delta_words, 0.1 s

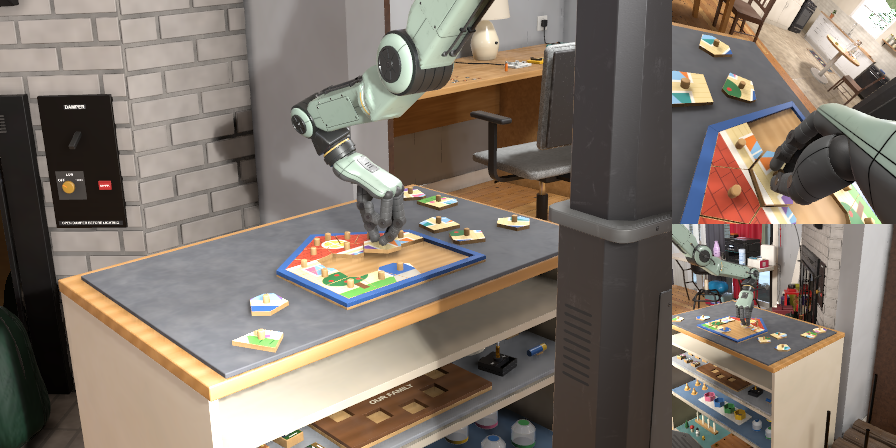R 60 565 1652, 0 100 0, 89 0 -45, 2, tips 19 45 149, 31 66 151, 8 67 150, -13 49 76. Base. Camera 615, -1 31 95, 100 5 0

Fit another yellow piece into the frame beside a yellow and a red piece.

R left 1 down 4 close 2t501503499i499498499m500498499r500500500 B500500500
